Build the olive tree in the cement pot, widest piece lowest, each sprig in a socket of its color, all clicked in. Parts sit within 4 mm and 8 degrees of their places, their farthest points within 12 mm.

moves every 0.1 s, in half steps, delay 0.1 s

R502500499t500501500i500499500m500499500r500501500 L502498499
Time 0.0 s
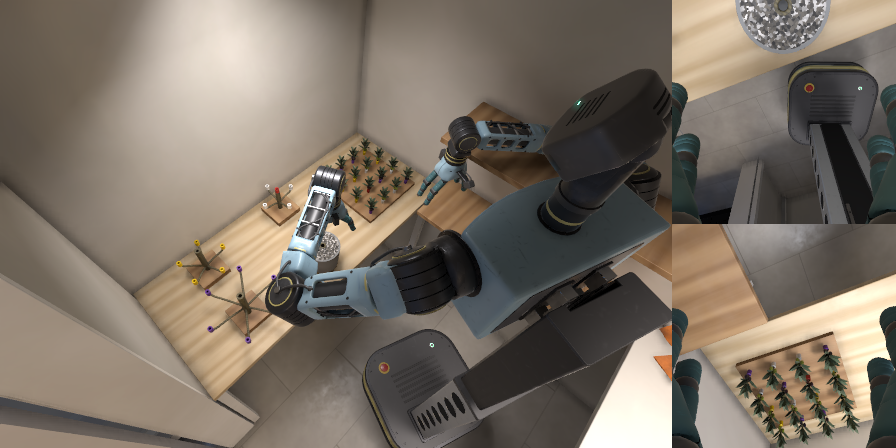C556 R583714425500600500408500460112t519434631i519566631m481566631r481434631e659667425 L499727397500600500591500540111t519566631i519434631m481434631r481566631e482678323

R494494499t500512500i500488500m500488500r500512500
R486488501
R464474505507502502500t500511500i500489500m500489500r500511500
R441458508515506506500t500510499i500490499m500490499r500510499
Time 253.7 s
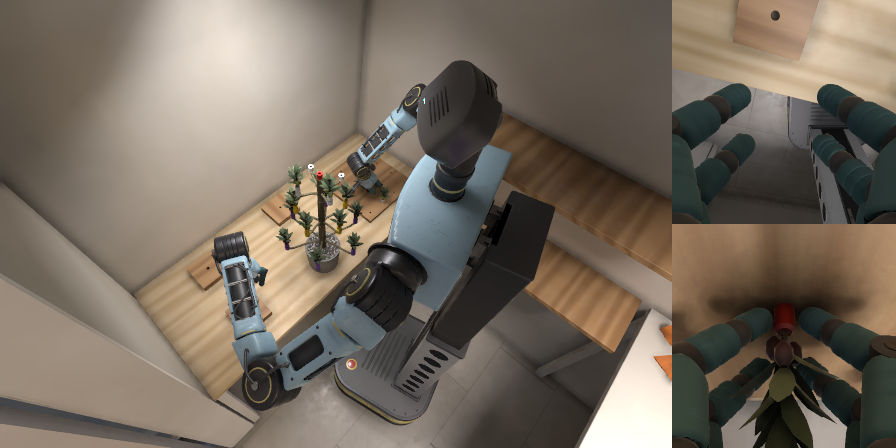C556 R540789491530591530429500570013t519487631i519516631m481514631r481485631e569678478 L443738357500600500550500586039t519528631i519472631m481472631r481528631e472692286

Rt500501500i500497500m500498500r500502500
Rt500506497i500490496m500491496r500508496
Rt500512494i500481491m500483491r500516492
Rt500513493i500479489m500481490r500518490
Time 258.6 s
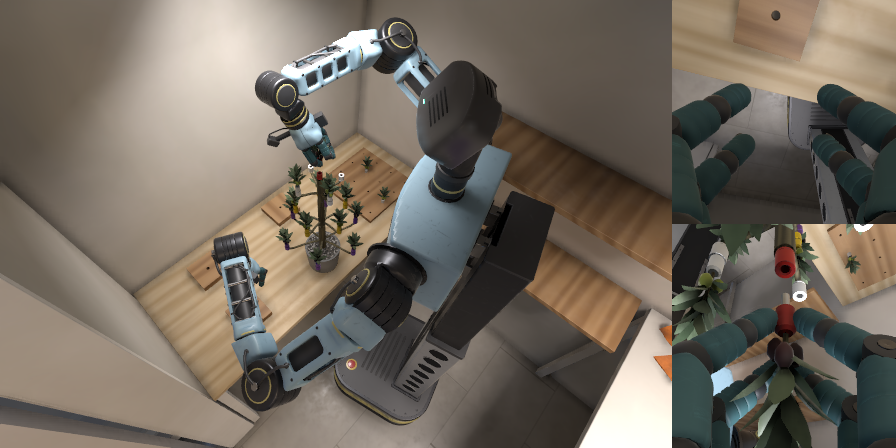C556 R496665412542591507482500598007t519489631i519513631m481506629r481493629e535618452 L443738356500600500550500586039t519528631i519472631m481472631r481528631e472692286

hold
hold
Rt500508497i500487495m500493497r500506497
Ri500487494r500507497
Rm500493496
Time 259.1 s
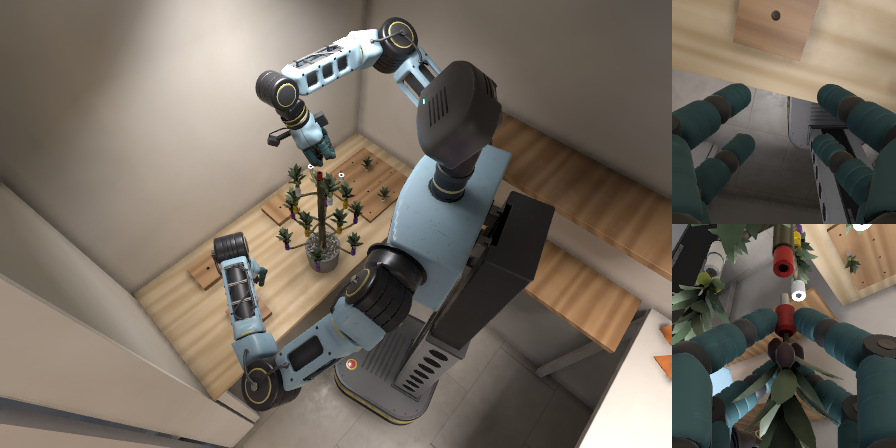C556 R496665412542591507482500598007t519489631i519513631m481506629r481493629e536618453 L443738356500600500550500586039t519528631i519472631m481472631r481528631e472692286

R503506500
R502518499
R500528497
R500532497t500509496i500487494
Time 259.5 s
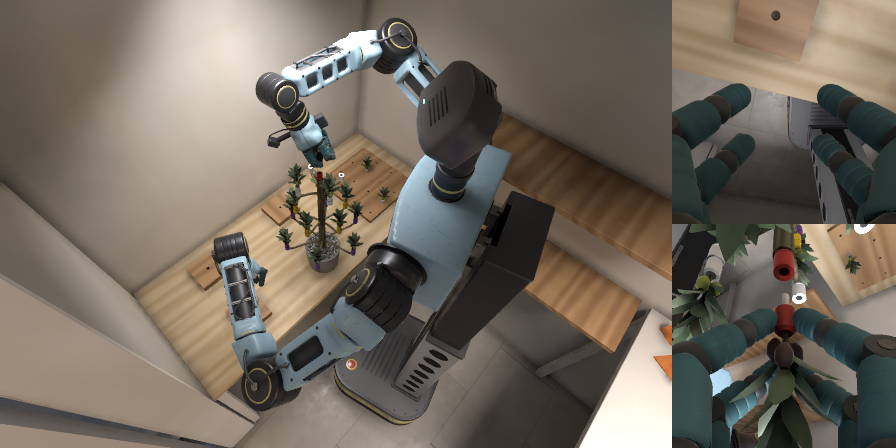C556 R496667412542591507482500598007t519489631i519513631m481506628r481493629e535618453 L443738356500600500550500586039t519528631i519472631m481472631r481528631e472692286

R502530499i500486494m500492496r500508496
R503528500
R504524502
R504522502
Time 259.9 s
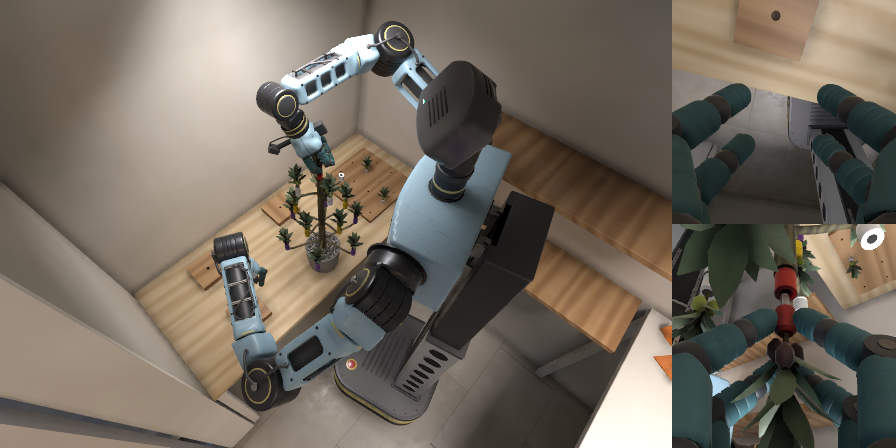C556 R495672412542590507482500598007t519489630i519513631m481506628r481494628e534620453 L443738356500600500550500586039t519528631i519472631m481472631r481528631e472692286

R503522500e497504500
R503522500
R504518499
Rt500510496i500483493m500490495r500510495
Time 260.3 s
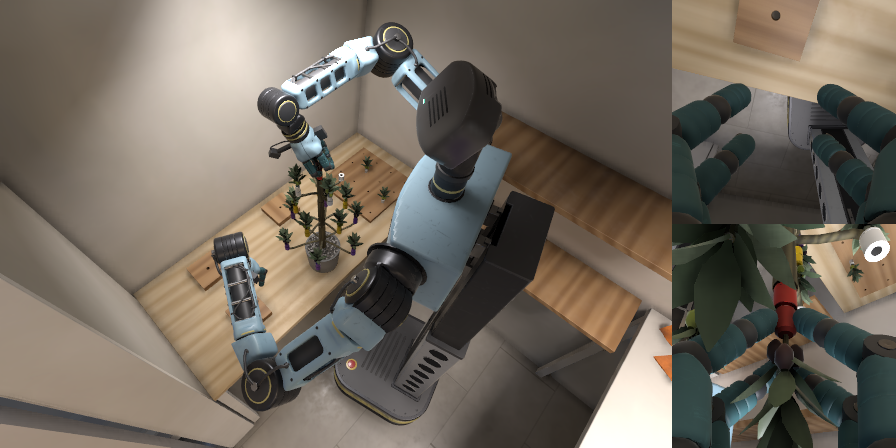C556 R495674412542591507482500598007t519490630i519513631m481506628r481494628e534621453 L443738356500600500550500586039t519528631i519472631m481472631r481528631e472692286

R504504502t500513495i500479490m500486493r500514493
R504496502t500515493i500475487m500482490r500518490
R504492502t500518491i500472484m500479487r500521487
Rt500519490i500469482m500477485r500523485
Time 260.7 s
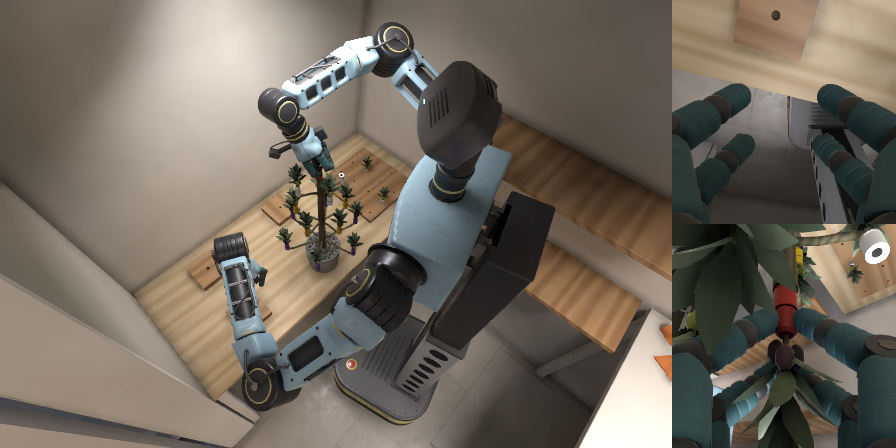C556 R495675412541591507482500598006t518490630i519513630m481505628r481494628e534621453 L443738356500600500550500586039t519528631i519472631m481472631r481528631e472692286

Rt500518491i500472484m500479487r500521487
R506494501t500514493i500477488m500484491r500516491
Rt500516492i500475486m500481489r500518489
Rt500518491i500472484m500479487r500521487
Rt500520489i500469481m500476484r500524484
Rt500510495i500483492m500487493r500513493
R506498501t499500500i500501500m500501500r500499500
R506500501t500498500i500502500m500502500r500498500
Rt500496500i500504500m500504500r500496500
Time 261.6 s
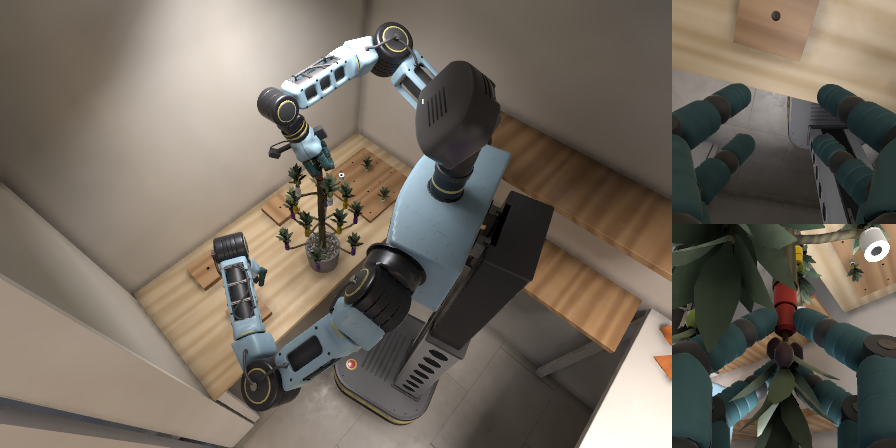C556 R495674412542590507482500598007t519489630i519513631m481505628r481494628e534621454 L443738357500600500550500586039t519528631i519472631m481472631r481528631e472692286

Rt500493500i500506500m500509501r500492501
Rt500492500i500507500m500510502r500491502
R508496501t500495500i500504500m500509502r500491502
R520486503i500501500m500506501
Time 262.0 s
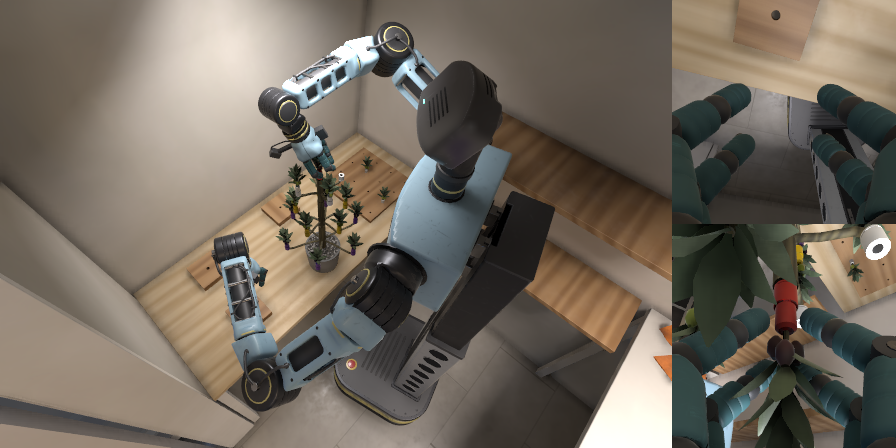C556 R496674412542591507482500598022t519481630i519520631m481514630r481486630e534621454 L443738356500600500550500586039t519528631i519472631m481472631r481528631e472692286

R535476506t500489501i500510500m500515501r500485501
R550466509t500488501i500511500m500514501r500486501
R559466520
R561474536m500506500
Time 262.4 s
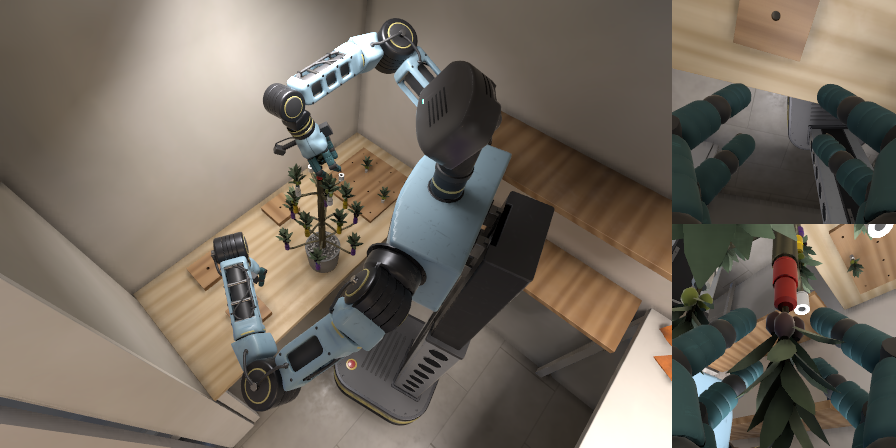C556 R499671412541591507482500598037t519473631i519526631m481525631r481475631e537619456 L443738356500600500550500586039t519528631i519472631m481472631r481528631e472692286

R566490560t500497500
R575508584e580510564
R580532600e592522570
R578558604t500501500
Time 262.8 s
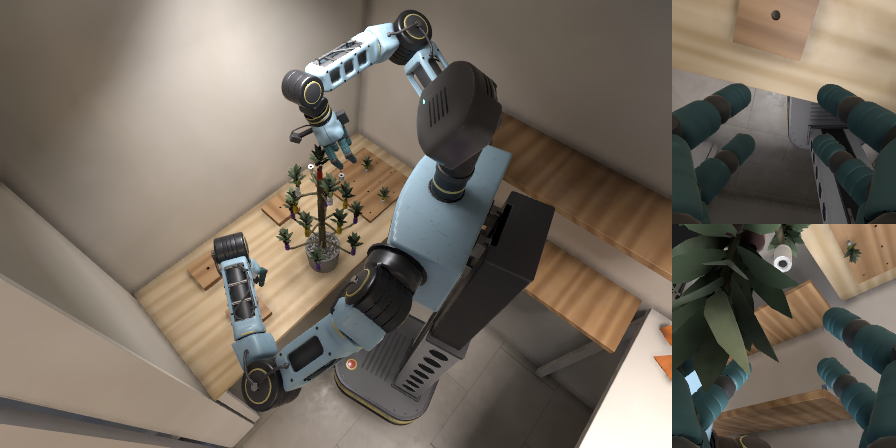C556 R511669422541591507482500598047t519468631i519531631m481531631r481469631e551619467 L443738356500600500550500586039t519528631i519472631m481472631r481528631e472692286

R571582599t500501500
R563600591502502499500
R554612582502508499500
R545622574502514499500
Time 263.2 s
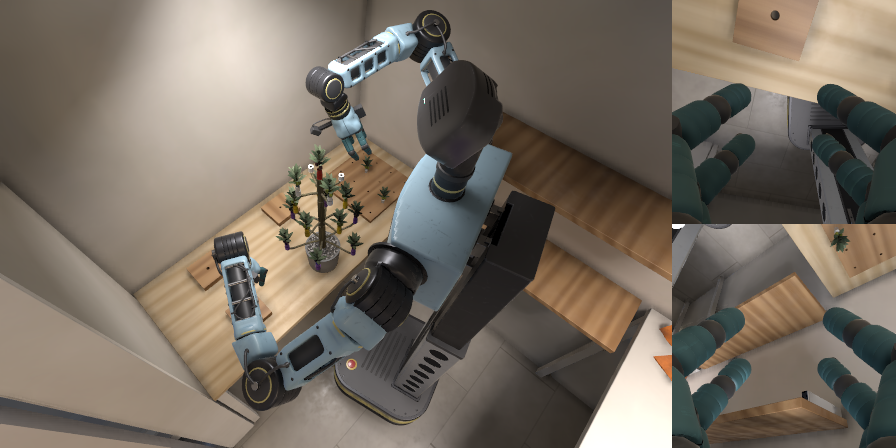C556 R521682438541591507483500599046t519469631i519531631m481531631r481469631e564628477 L443738357500600500550500586039t519528631i519472631m481472631r481528631e472692286

R541628569500518500500
R537632565501520502500e547558525
R536634563501522502500e539554518
R532634561501522502500
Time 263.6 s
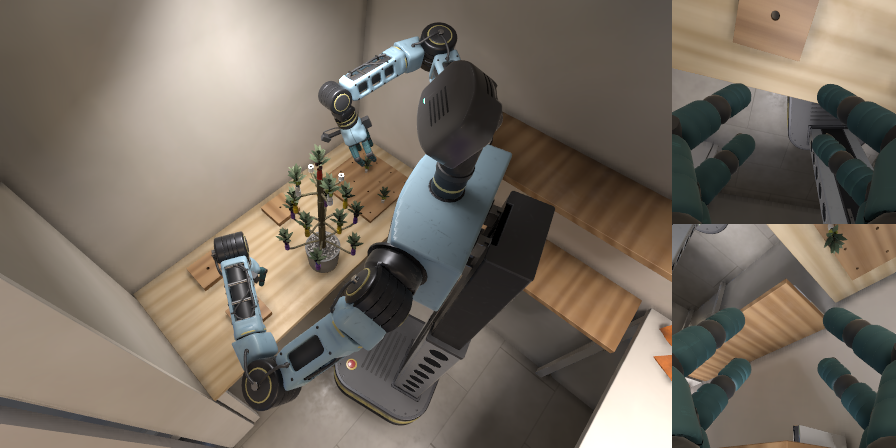C556 R527702450542591502493501600046t519469631i519531631m481531631r481469631e572638482 L443738357500600500550500586039t519528631i519472631m481472631r481528631e472692286

R532636561501524502500
R529634561501524502500
R531636562501524502500e518562507
R529634564503524500500e512562506
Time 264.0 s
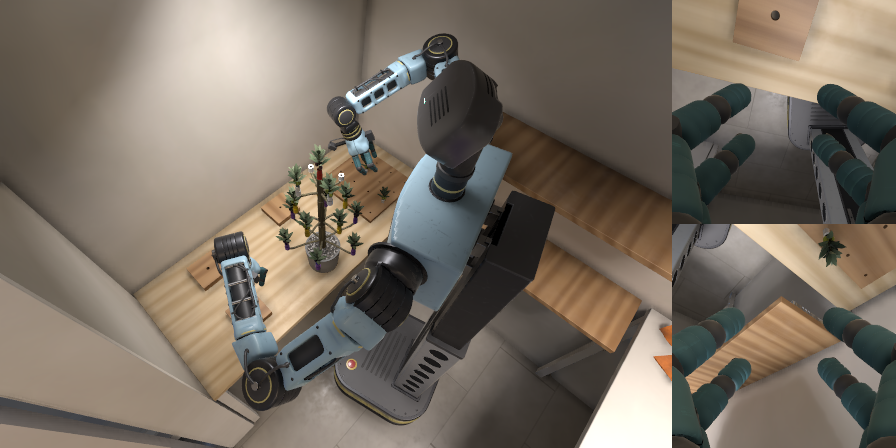C556 R531721458543590497505501600046t519469631i519531631m481531631r481469631e575644483 L443738357500600500550500586039t519528631i519472631m481472631r481528631e472692286

R530634565503522500500e510564503 Le500500503
R531634567501522502500e507564499
R532628564501520502500e496556498
R529618561502516503500
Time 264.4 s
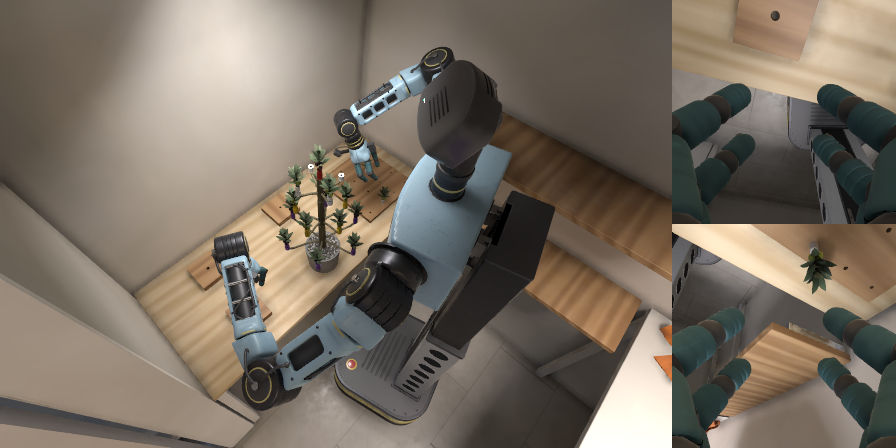C556 R535742468543590492518501598046t519469631i519531631m481531631r481469631e577654484 L443738357500600500550500586039t519528631i519472631m481472631r481528631e472692286

R524598550502512503500
R518574539
R512548526
hold
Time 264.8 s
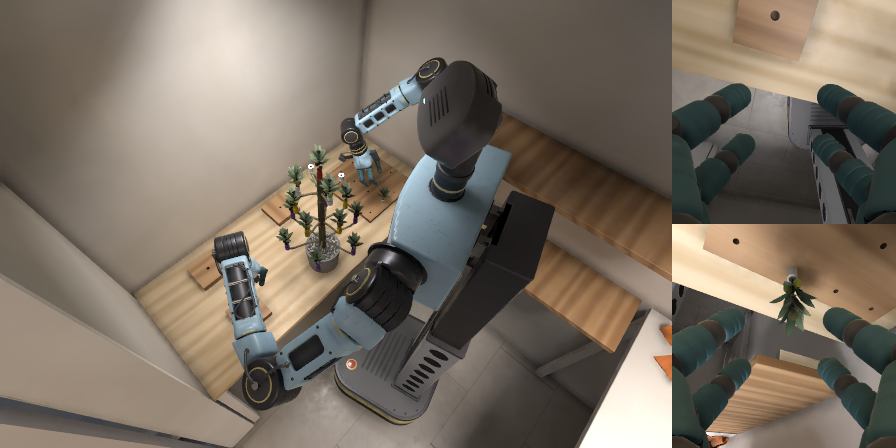C556 R538759477541590488525501597046t519469631i519531631m481531631r481469631e575661483 L443738357500600500550500586039t519528631i519472631m481472631r481528631e472692286

R504510505
hold
hold
hold
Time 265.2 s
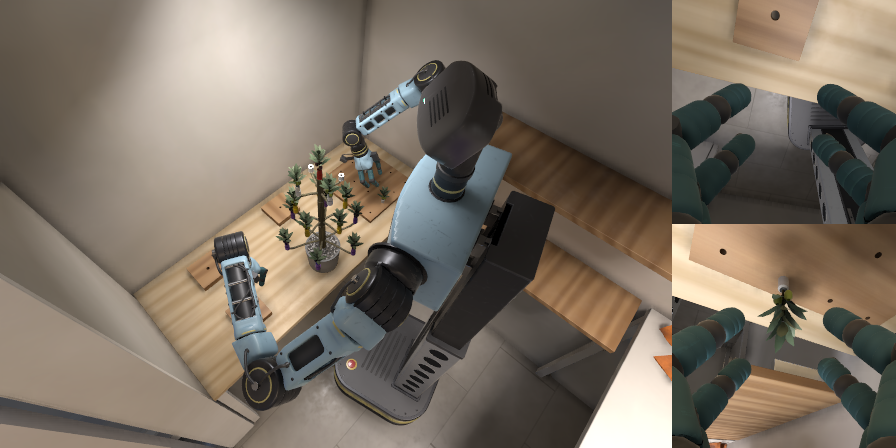C556 R539763479541591489526500597046t519469631i519531631m481531631r481469631e575663483 L443738357500600500550500586039t519528631i519472631m481472631r481528631e472692286

hold
hold
R499498496
hold
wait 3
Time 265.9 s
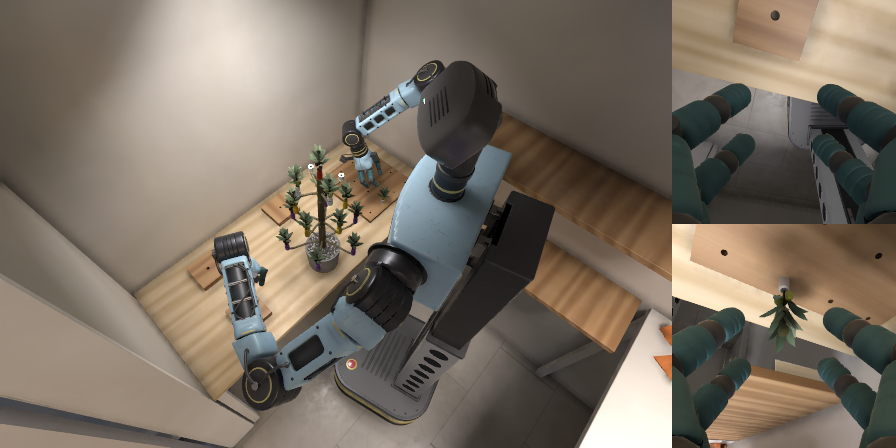C556 R539763478541591489526500597046t519469631i519531631m481531631r481469631e575663483 L443738357500600500550500586039t519528631i519472631m481472631r481528631e472692286

R512506496
R524512492
R537522489
R545530486e526518498
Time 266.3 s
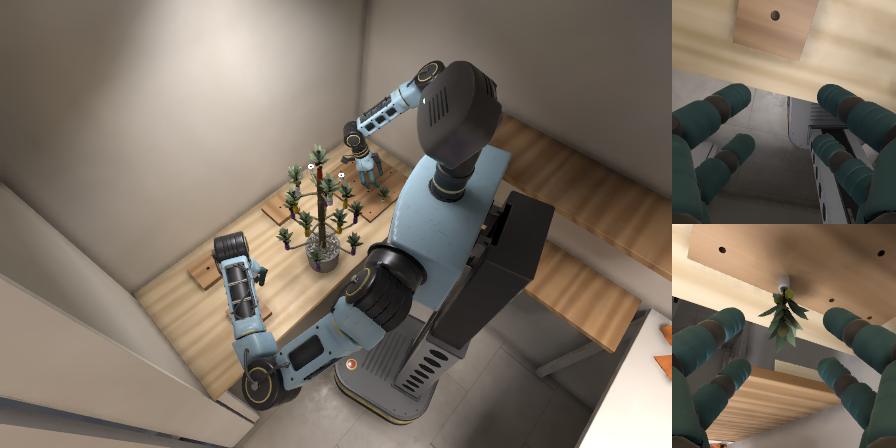C556 R541764478541591489526500597046t519469631i519531631m481531631r481469631e575663483 L443738357500600500550500586039t519528631i519472631m481472631r481528631e472692286

R549540485
R545546486
R534554489
R522560493
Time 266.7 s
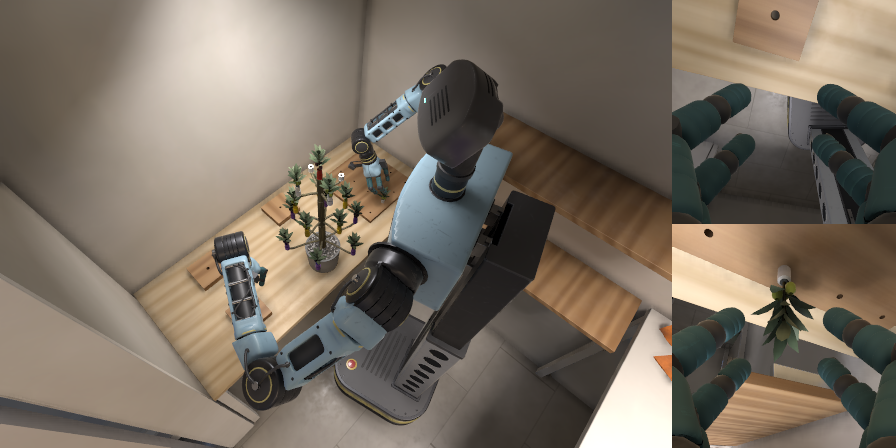C556 R548771476541591489526500597046t519469631i519531631m481531631r481469631e579666482 L443738357500600500550500586039t519528631i519472631m481472631r481528631e472692286

R512564496
R508564497
R514562495
R522558493
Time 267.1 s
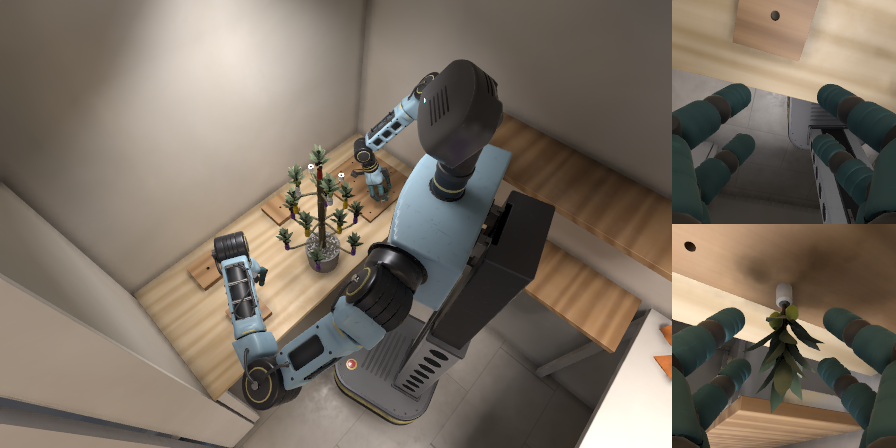C556 R550780476541591489526500597046t519469631i519531631m481531631r481469631e577671481 L443738357500600500550500586039t519528631i519472631m481472631r481528631e472692286

R524548492
R524536492t500505500i500495500m500495500r500505500
R515522493
R510512497t500506500i500495500m500495500r500505500
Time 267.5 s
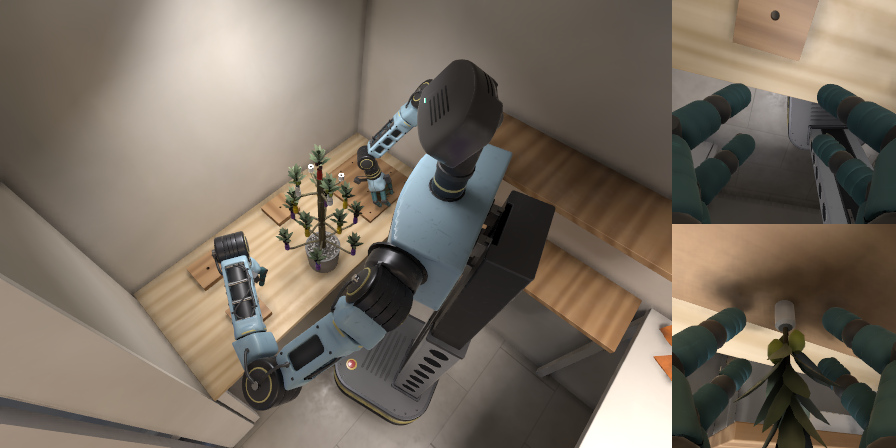C556 R553788475541591489526500597043t519471631i519530631m481530631r481471631e575675480 L443738357500600500550500586039t519528631i519472631m481472631r481528631e472692286

Rt500506500i500495500m500495500r500505500
Rt500506500i500495500m500495500r500505500
Rt500506500i500495500m500495500r500506500
Rt500506500i500495500m500495500r500505500
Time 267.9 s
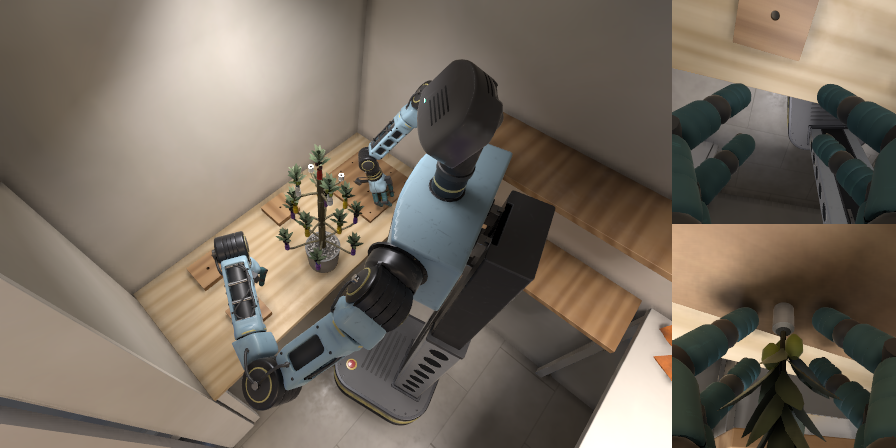C556 R554789474541591489526500597030t519478631i519524631m481524631r481477631e575676479 L443738357500600500550500586039t519528631i519472631m481472631r481528631e472692286

Rt500506500i500495500m500495500r500505500
Rt500506500i500495500m500495500r500505500
Rt500506500i500495500m500495500r500505500
Rt500506500i500495500m500495500r500505500
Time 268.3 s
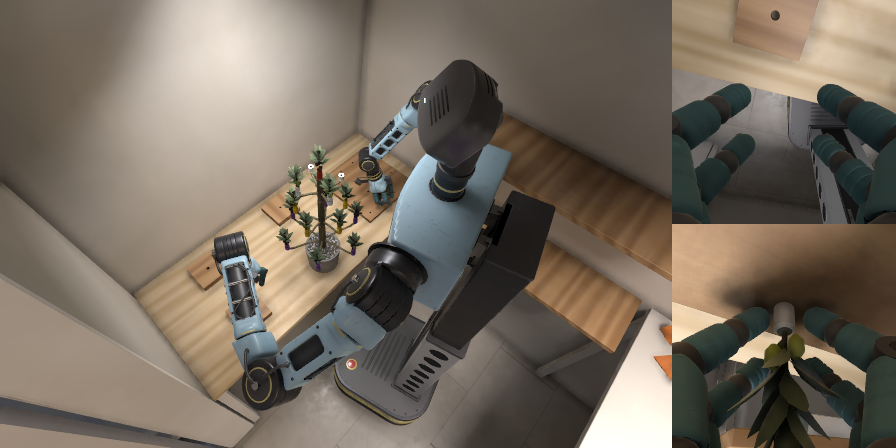C556 R554789474541591489526500597016t519486631i519518631m481518631r481483631e575676480 L443738357500600500550500586039t519528631i519472631m481472631r481528631e472692286

Ri500495500m500495500r500505500
Rt500501500i500495500m500495500r500505500
Ri500495500m500501500r500505500
Rt500506498i500495498m500496498r500505498
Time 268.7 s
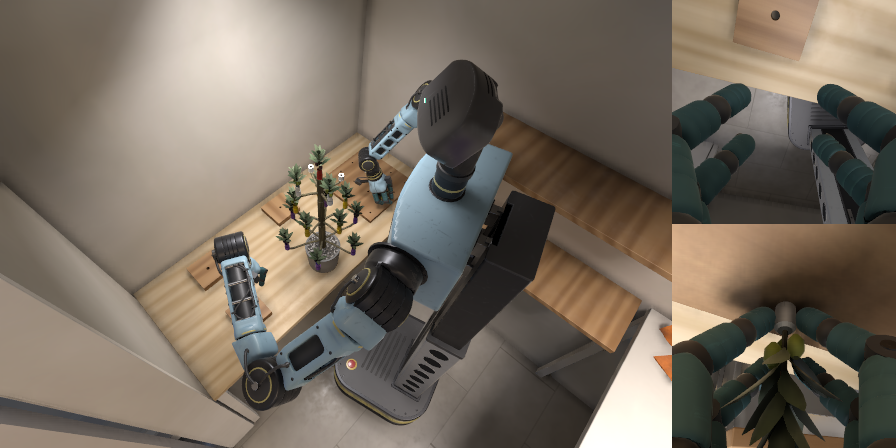C556 R554789474540591489526500597010t519488632i519514631m481514631r481488631e575676480 L443738357500600500550500586039t519528631i519472631m481472631r481528631e472692286

Rt500512495i500487494m500487494r500513494
Rt500518491i500479489m500477489r500520489
Rt500518491i500477488r500518489
Ri500478489m500487494r500514492
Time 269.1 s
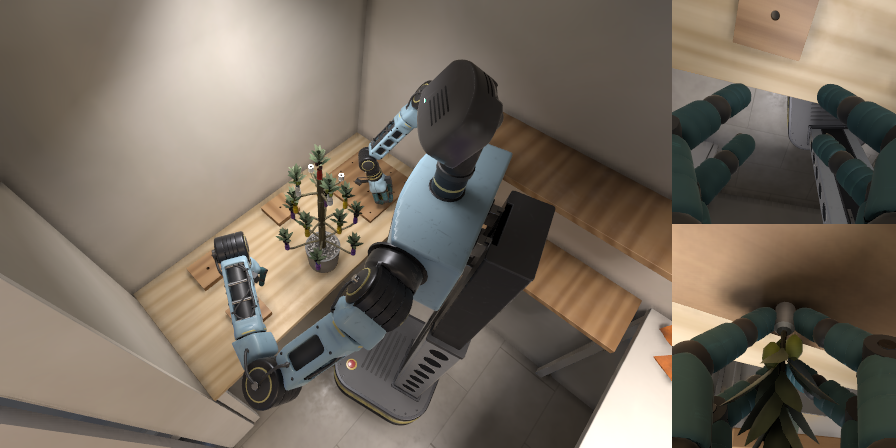C556 R554789474540591489526500597006t519490631i519512630m481507628r481496628e575676479 L443738357500600500550500586039t519528631i519472631m481472631r481528631e472692286

R502496499t499518491i500477488m500486493r500515491
R502486499t499513494i500484492m500493497r500508495
R502470499r500508496
R502446499t500512495
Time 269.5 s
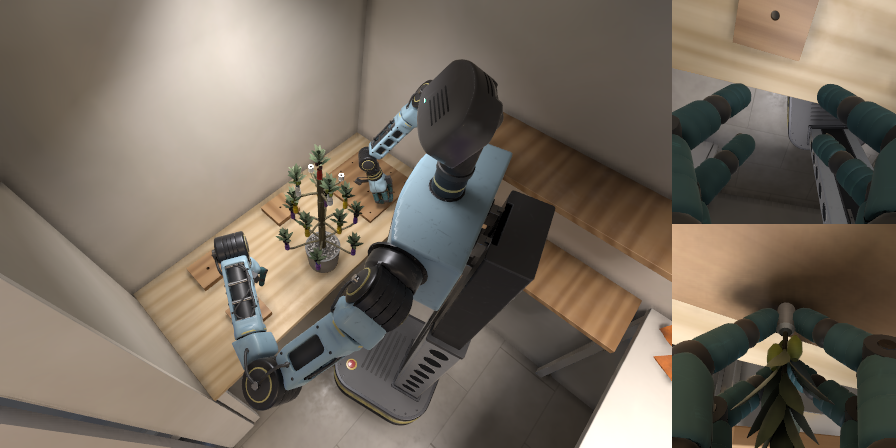C556 R554788474541591489526500597005t518491631i519512630m481507629r481496628e576675480 L443738357500600500550500586039t519528631i519472631m481472631r481528631e472692286

R500422497e532452516
R492398493i500483492m500488494r500510495
R483380485500504500500t500513493i500480490m500486492r500512493
R470370475499508498500t500515493i500478489m500484492r500514492
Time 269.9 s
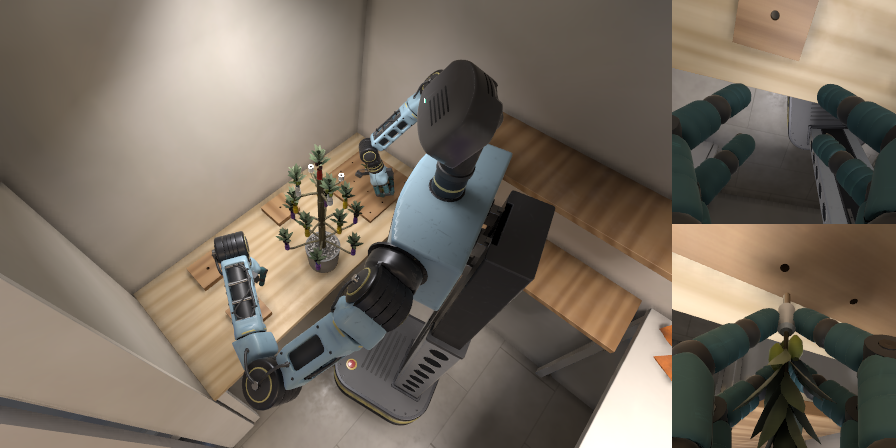C556 R553773474540591489526500597005t519491630i519512630m481507628r481496628e583667482 L443738357500600500550500586039t519528631i519472631m481472631r481528631e472692286

R460368468500512497500i500478488m500484491r500515491
R451372462500516497500t500515493i500477488m500483491
R445374459499518498500
R440378455499520498500e491464505
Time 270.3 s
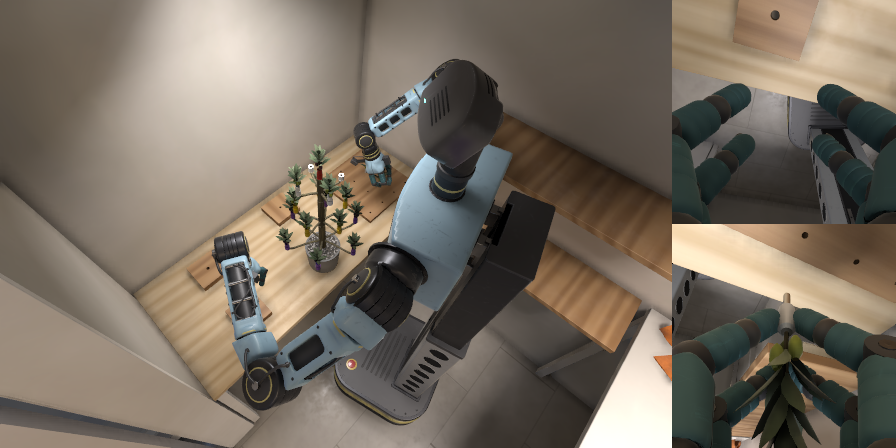C556 R546753468539591486533500594004t519492630i519512630m481506628r481496628e587660483 L443738357500600500550500586039t519528631i519472631m481472631r481528631e472692286

R436380453499520498500
R434384450499522498500
R432386449499522498500
R428388447499524498500
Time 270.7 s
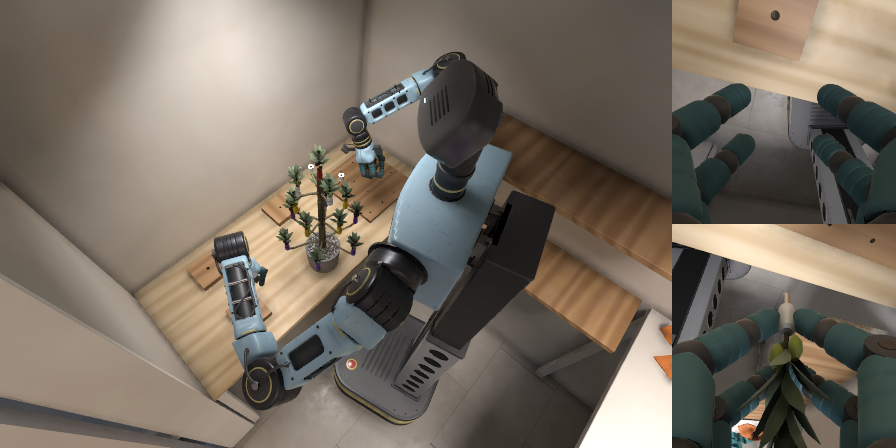C556 R535735461537591482544500590004t519492630i519512630m481506628r481496628e585655484 L443738357500600500550500586039t519528631i519472631m481472631r481528631e472692286

R427388445499524498500t500514493i500478489m500485492r500514492
R424390445499524498500
R423390443499522498500
R422392442497522500500e431460493
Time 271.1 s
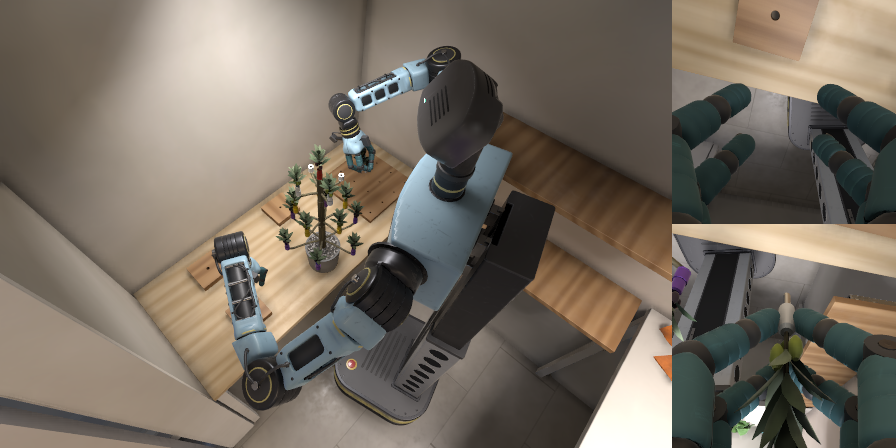C556 R525720454536591478554499584004t519492630i519512630m481506628r481496628e579652484 L443738357500600500550500586039t519528631i519472631m481472631r481528631e472692286

R421394440497522500500e429460489
R419396441498524501500
R419398441500522500500
R419400438500522500500
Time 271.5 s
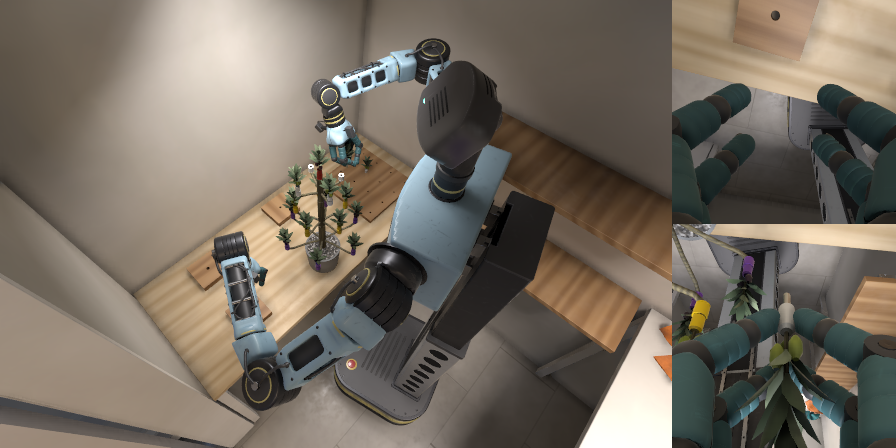C556 R511701443532591473565500576004t519492630i519512630m481506628r481496628e566645482 L443738357500600500550500586039t519528631i519472631m481472631r481528631e472692286

R418402437500522500500
R419404434498520501500
R422406432498518501500
R429414431498516501500e427454455
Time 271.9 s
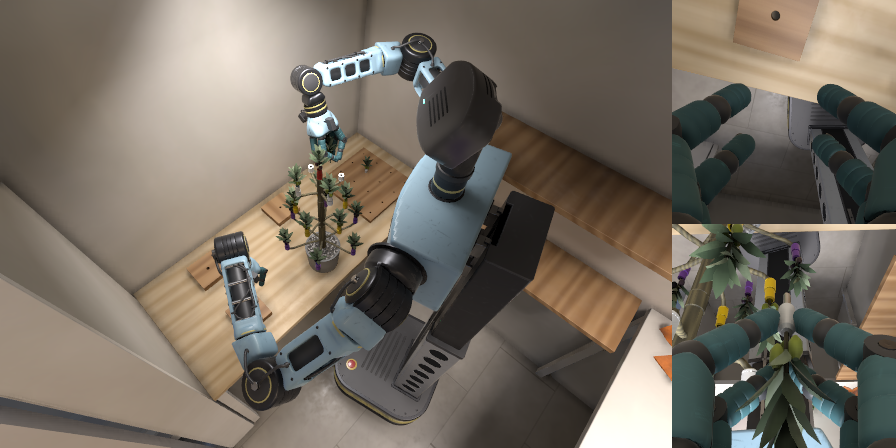C556 R497686433529591470573500569004t519492630i519512630m481506628r481496628e553639476 L443738357500600500550500586039t519528631i519472631m481472631r481528631e472692286

R438424436498512501500e438446452
R454440450498508501500i499477488e453452458
R470458465e467466467
R485476481
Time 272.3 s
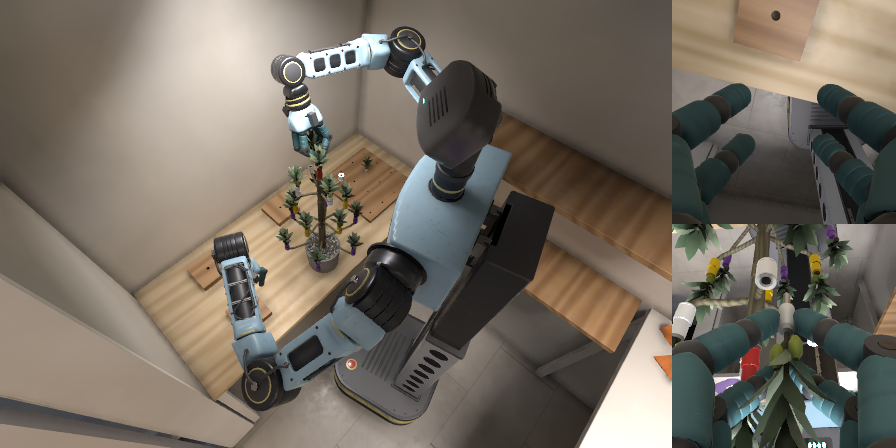C556 R489676425528591468576500565004t519491630i519512630m481506628r481496628e546632471 L443738356500600500550500586039t519528631i519472631m481472631r481528631e472692286

Rt500510496i499484493m500491496r500508496
Rt500506498i499490496m500496499r500503499
Ri499489496
Ri499489495m500496498
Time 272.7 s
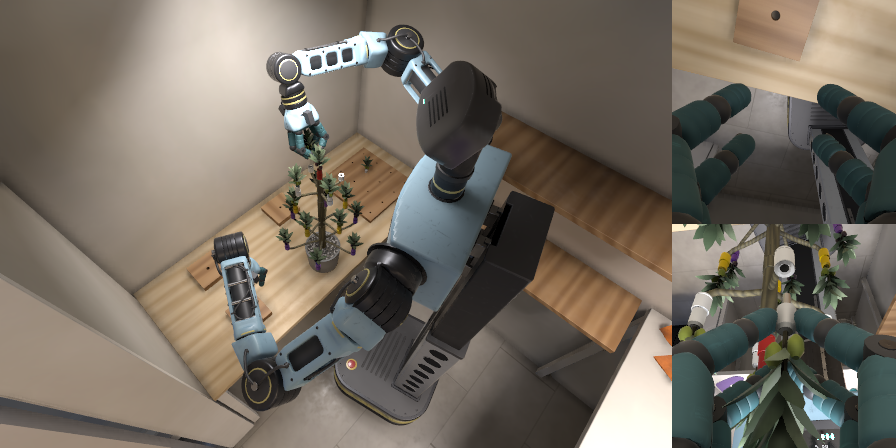C556 R488674423527591468576500565007t519490631i519513631m481507629r481495628e544630468 L443738357500600500550500586039t519528631i519472631m481472631r481528631e472692286

Ri499489495m500496498r500503498
Ri499490496m500497498r500502499
Rt500508497i499488495m500495498r500504498
Rt500510496i499486494m500493497r500506497
R504500502t500511495i499484493m500491496r500508496
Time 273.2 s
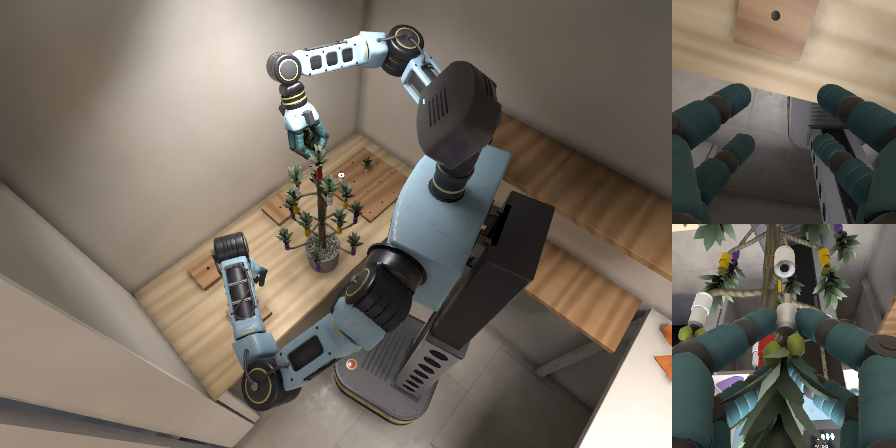C556 R488674423527591468576500565008t519490631i519513631m481507629r481494628e544630468 L443738357500600500550500586039t519528631i519472631m481472631r481528631e472692286

Ri499484493m500492496
Ri499484493
Ri499484493
hold
Ri499483492m500492496r500508496
hold
R503506498
R502518499
R500530497
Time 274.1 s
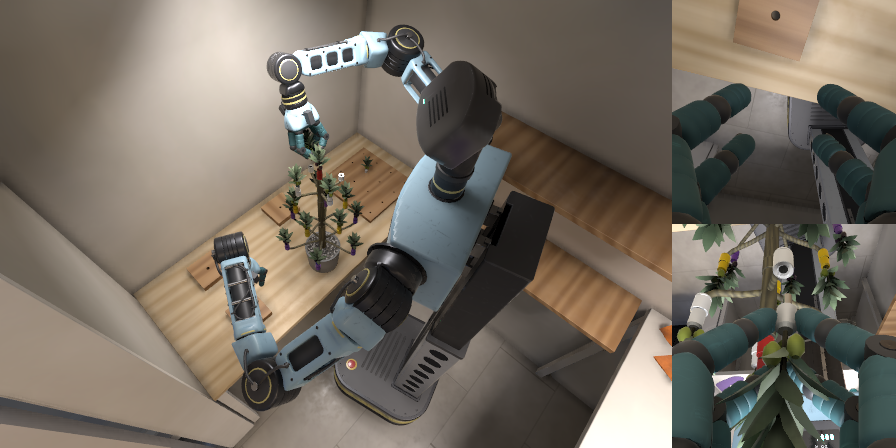C556 R488675423527591468576500565007t519490631i519513630m481507628r481495628e544630469 L443738357500600500550500586039t519528631i519472631m481472631r481528631e472692286

R502532499i499483492m500491495
R502530499i499483492
R503528500i499483492r500509495
R504526499i499483492m500491496
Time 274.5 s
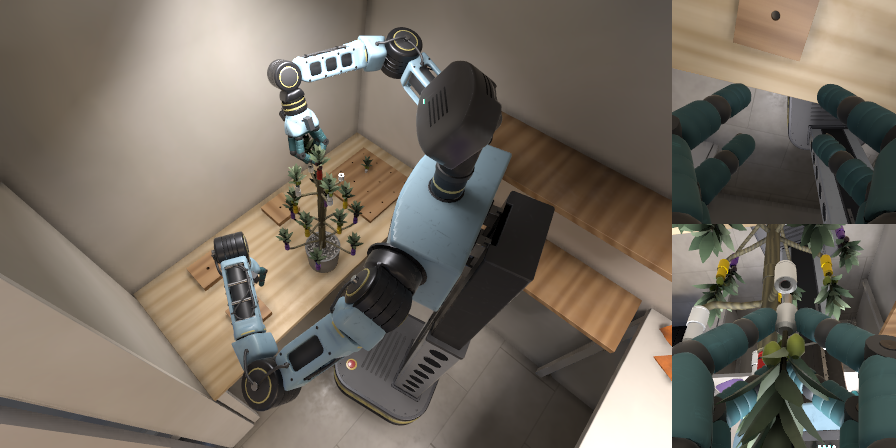C556 R488680423527591468576500565007t519490631i519513630m481506628r481495628e544633469 L443738357500600500550500586039t519528631i519472631m481472631r481528631e472692286

R504524499t500512495i499483492
R504526499t500513494i499480491m500488494r500512494
R503532498t500515492i500479490m500485492r500514492
R504532499t500517492i500476489m500483491r500516491
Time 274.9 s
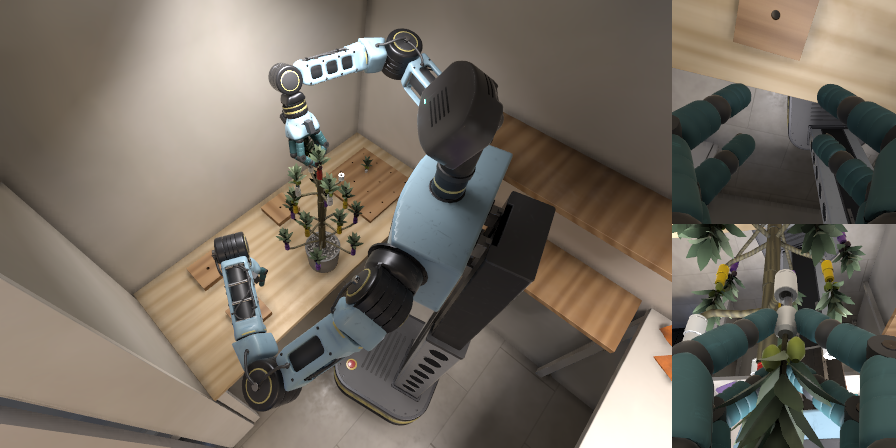C556 R488681423526591468576501564006t518490630i519513629m481507628r481495628e544633469 L443738356500600500550500586039t519528631i519472631m481472631r481528631e472692286

R504532499i500477489
R504520499
R504512499
R504506499
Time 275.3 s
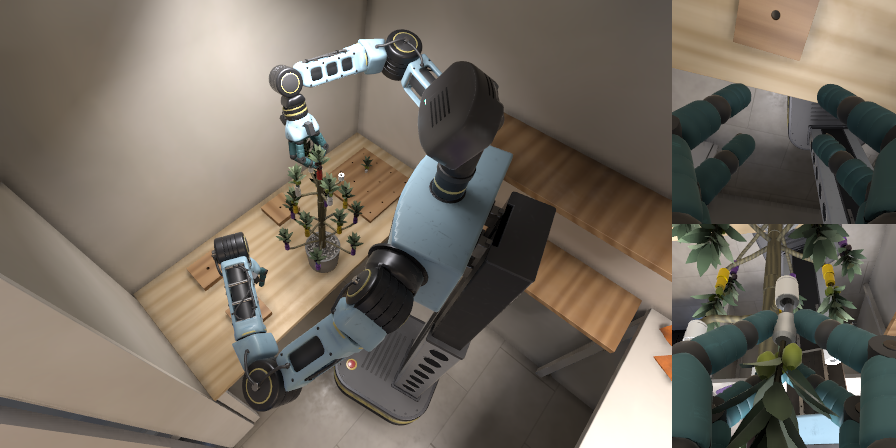C556 R487682423526591468576501564006t517490630i519512629m481506628r481495628e544634470 L443738356500600500550500586039t519528631i519472631m481472631r481528631e472692287

hold
hold
hold
R506500498
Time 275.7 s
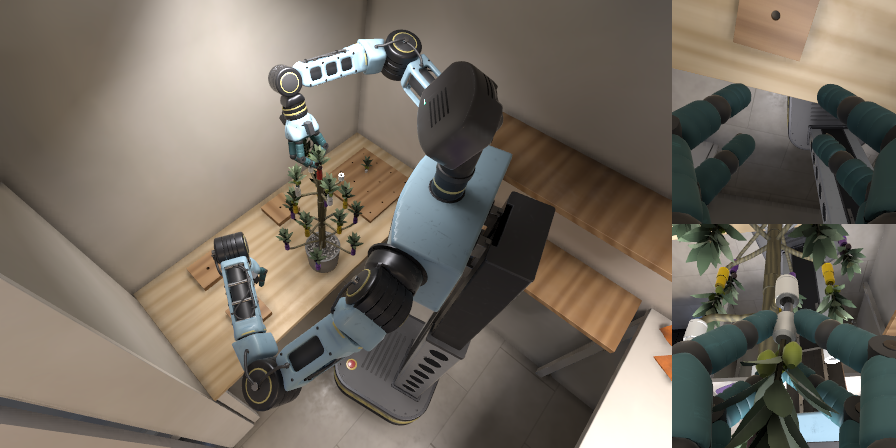C556 R487682423527591468576500565006t517490630i519513629m481506628r481495628e544634469 L443738357500600500550500586039t519528631i519472631m481472631r481528631e472692286

R506494498
R504486499
R504482499
Rt501514493i500479491m500487493r500513493
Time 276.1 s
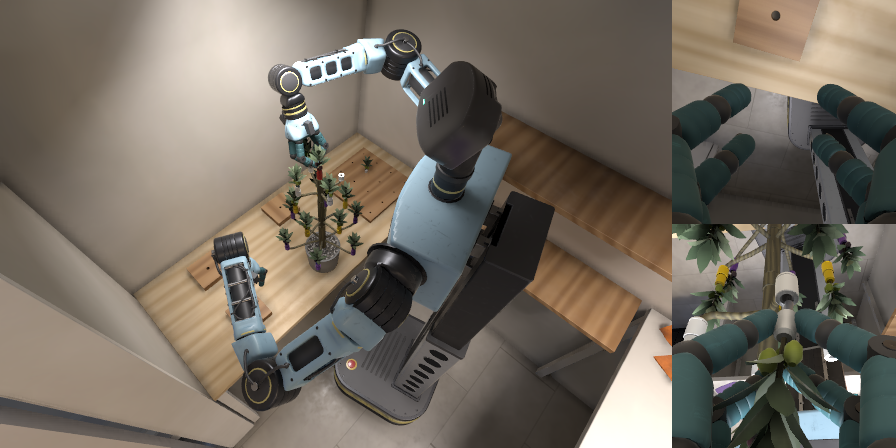C556 R487681423527591468576500565007t518490631i519513629m481506628r481495628e544633469 L443738357500600500550500586039t519528631i519472631m481472631r481528631e472692286

R504490499t501509496i500486495m500494497r500506497
Rt500507497i500489496m500497498r500503498
hold
Rt500508497
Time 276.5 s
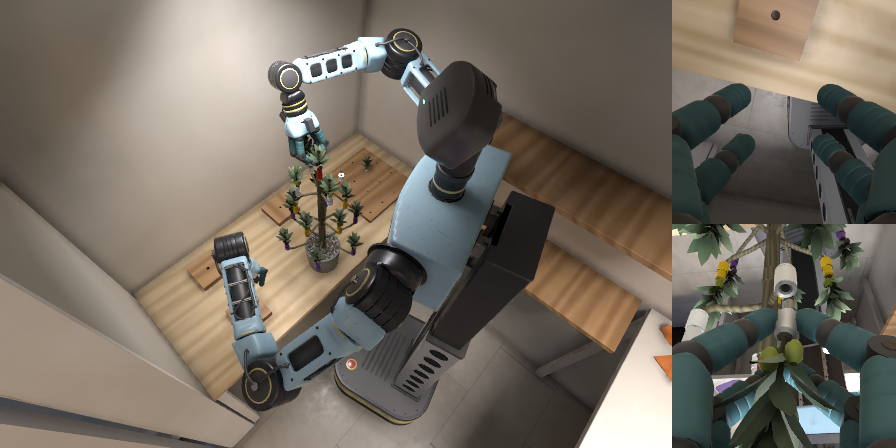C556 R488679423527591468576500565008t518490631i519514630m481507628r481495628e544633469 L443738357500600500550500586039t519528631i519472631m481472631r481528631e472692286

Rr500504499
hold
R502504499
R500508500
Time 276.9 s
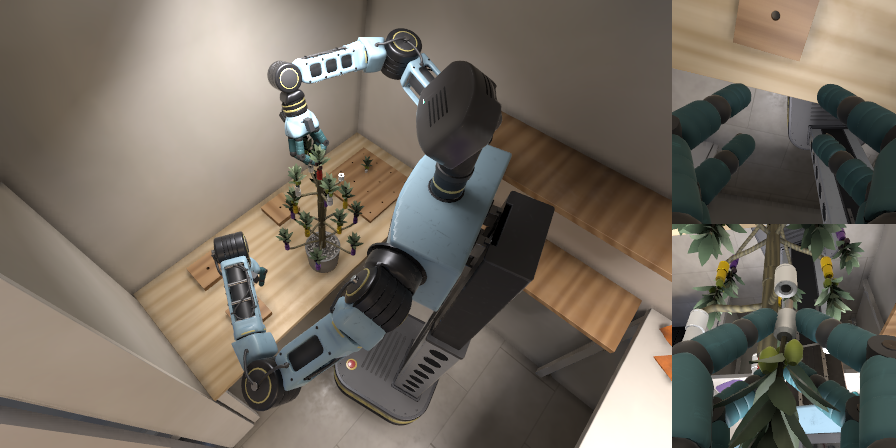C556 R488679423527591468576500565008t519490631i519514630m481507628r481494628e544633469 L443738357500600500550500586039t519528631i519472631m481472631r481528631e472692286

R498512501
R498514501
R500514500
R503514500i501488496r500504498
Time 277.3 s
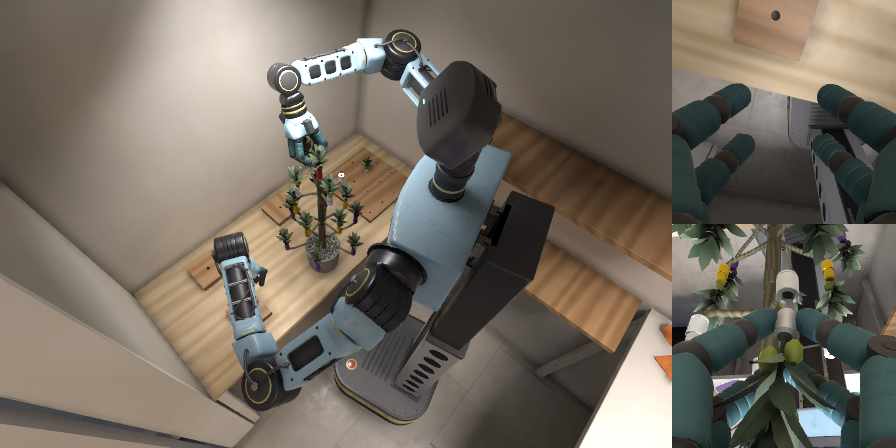C556 R487681423527591467576500565008t519490631i519514630m481507628r481495628e543634469 L443738357500600500550500586039t519528631i519472631m481472631r481528631e472692286

R503512500i501488496
R503498500t500510496i501485494m500492497r500507496
Rt500511496i502484494
Ri502484494
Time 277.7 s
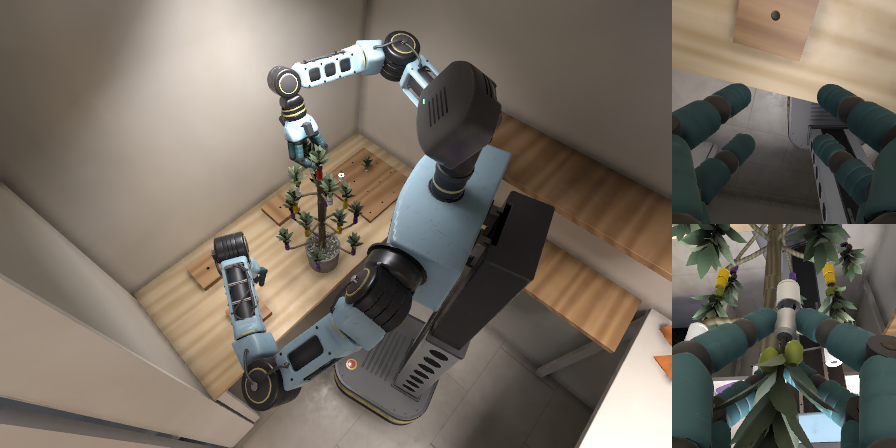C556 R487682423527591468576500565008t519490631i519513630m481507628r481495628e543634469 L443738357500600500550500586039t519528631i519472631m481472631r481528631e472692286

Ri502484494r500507497
Ri502484493
Ri502484493
Rt500508497i502489496m500497499r500503499
R504502499i502489496
R506504498500502500500t499507497i502489496
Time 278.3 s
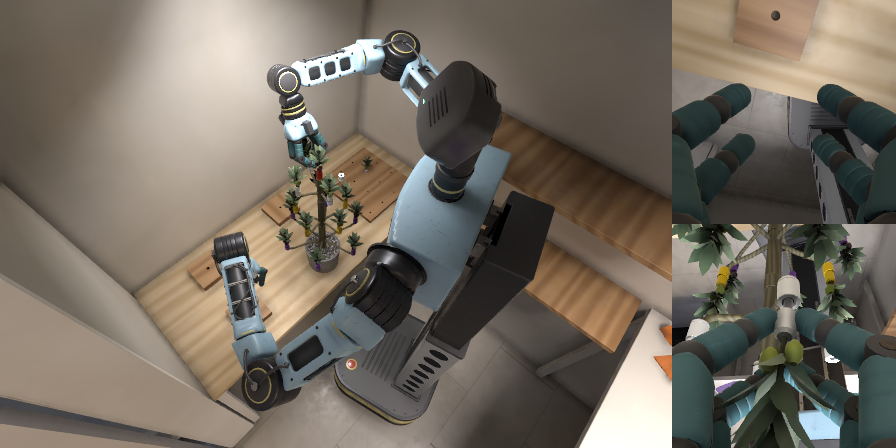C556 R487682423527591468576500565008t519490631i519513631m481507629r481494628e543634469 L443738357500600500550500586039t519528631i519472631m481472631r481528631e472692286

R506508498i503489496m500497499r500503499
R506512498i503490496r500502499
R506512498t500507497i503490496
Ri503490496m500497499
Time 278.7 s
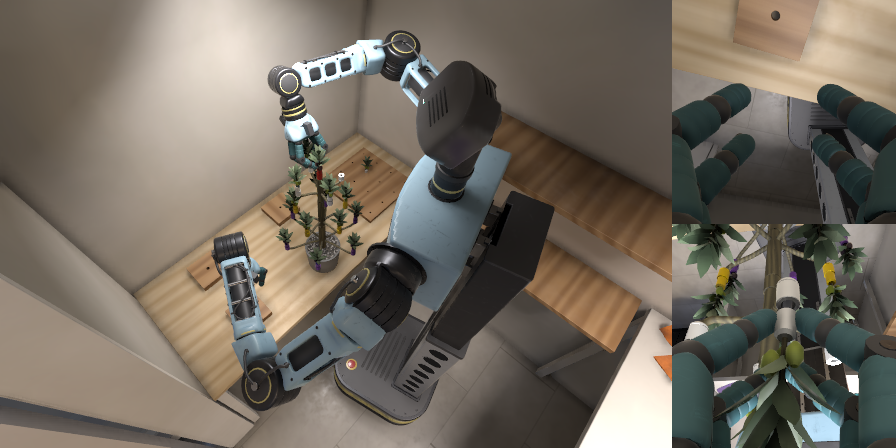C556 R487683423527591467577500564008t518489631i519513631m481507629r481494629e544635470 L443738357500600500550500586039t519528631i519472631m481472631r481528631e472692286

Ri503490496
Ri503489495m500496498r500504498
Rt500509496i503486494m500494497r500506497
Rt500511495i503483492m500491495r500509495
Rt500513494i503480491m500488494r500512494
